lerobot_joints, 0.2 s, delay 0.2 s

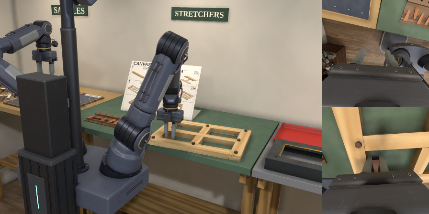R joints 4 11 12 124 -29 52 19, 341 -209 14, -1 -1 -100, 15 -99 1, 21. L joints -27 -31 -24 100 -34 108 2, 202 398 240, 0 0 -100, 12 -99 0, 59. Torso joints 453. Base. Camera -839 -816 560, 83 46 -30, 49 -87 2
{"right_j1.pos": 4.3, "right_j2.pos": 11.4, "right_j3.pos": 12.2, "right_j4.pos": 124.4, "right_j5.pos": -29.4, "right_j6.pos": 51.8, "right_j7.pos": 18.9, "right_grip.pos": 19, "left_j1.pos": -26.7, "left_j2.pos": -31.0, "left_j3.pos": -23.8, "left_j4.pos": 100.4, "left_j5.pos": -33.7, "left_j6.pos": 107.6, "left_j7.pos": 2.2, "left_grip.pos": 53, "t1.pos": 453.0, "forward.pos": 0.0, "left.pos": 0.0, "turn_left.pos": 0.0}

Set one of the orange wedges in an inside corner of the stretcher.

{"right_j1.pos": 4.4, "right_j2.pos": 8.7, "right_j3.pos": 12.2, "right_j4.pos": 127.8, "right_j5.pos": -29.1, "right_j6.pos": 51.1, "right_j7.pos": 18.9, "right_grip.pos": 16, "left_j1.pos": -26.8, "left_j2.pos": -31.0, "left_j3.pos": -23.8, "left_j4.pos": 100.4, "left_j5.pos": -33.7, "left_j6.pos": 107.6, "left_j7.pos": 2.2, "left_grip.pos": 53, "t1.pos": 453.0, "forward.pos": 0.0, "left.pos": 0.0, "turn_left.pos": 0.0}
